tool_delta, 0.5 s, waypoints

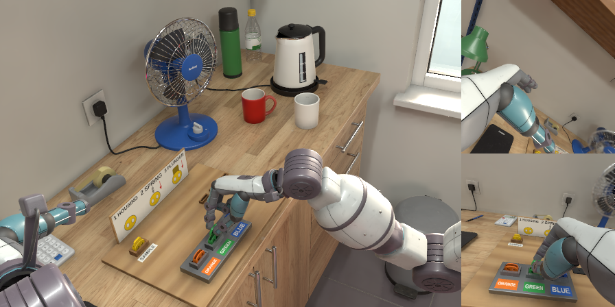R -96 786 781, -47 86 -19, -71 -25 66, 0, tips 22 48 153, 25 68 155, 9 55 79. L -306 416 459, 4 37 93, 100 -1 -4, 119, tips 21 13 152, 30 -130 154, 6 -130 154. Camera 873, -5 60 80, 100 8 0

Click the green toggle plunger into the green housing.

R497498505500500500501t500506498i501493498m500500500 L500500500
